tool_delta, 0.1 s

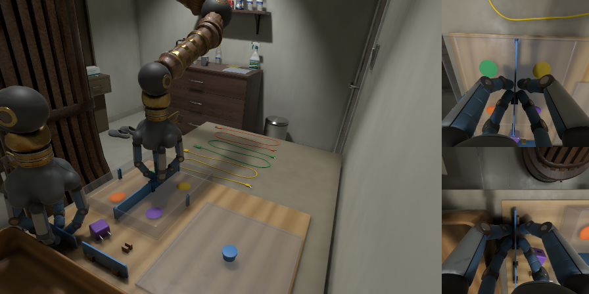R -339 448 432, 0 100 0, 95 0 32, 26, tips 0 -23 179, 23 0 179, 0 23 179, -23 0 179. L -155 430 654, 0 100 -1, 94 0 35, 17, tips 0 19 177, 18 -1 177, 1 -18 177, -17 0 177. Base. Camera 483, 3 45 89, 100 -7 0

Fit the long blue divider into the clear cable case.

R500500500500500500491t500505500i494500500m500494500r505500500 L509518469500500500526t500511502i514501501m498486501r486500501 B500500500
